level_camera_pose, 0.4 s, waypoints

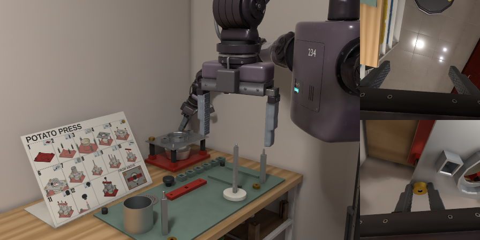R 6 492 1700, -42 90 13, -31 0 -95, 27. L 94 192 623, 0 100 0, 84 0 -55, 110. Base. Camera 615, 0 26 97, 100 1 0
R502623675458590513469500405027 L523548406500600500584500445110 B500500500

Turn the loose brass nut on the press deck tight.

R501623674477590537414500448019 L524548405500600500584500446110
